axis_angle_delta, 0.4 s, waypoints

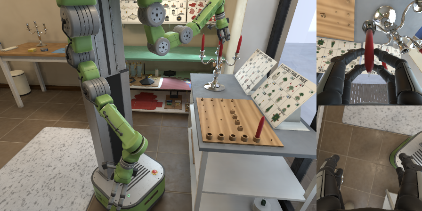R 340 -328 678, -20 -34 -92, -75 66 -8, 126, tips 18 -74 147, 18 74 147, -18 74 147, -18 -74 147. L 280 711 1125, 22 28 -93, -71 71 4, 15, tips 19 15 146, 18 -16 146, -18 -6 143, -18 7 143. Base. Camera 816 -596 1379, -57 66 -49, 76 65 -1

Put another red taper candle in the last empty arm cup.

right position: 0.0 0.0 0.0; rotation: 0.93 -0.37 0.01 0.1; thumb: 0.0 0.0 0.0; index: 0.0 0.0 0.0; middle: 0.0 0.0 0.0; ring: 0.0 0.0 0.0
left position: 0.0 0.0 -0.9; rotation: -0.92 -0.35 -0.16 0.4; gripper: 0.1; thumb: 0.0 -1.0 -0.4; index: 0.0 1.3 -0.5; middle: 0.0 0.4 -0.2; ring: 0.0 -0.3 -0.1
base: 0.0 0.0 0.0
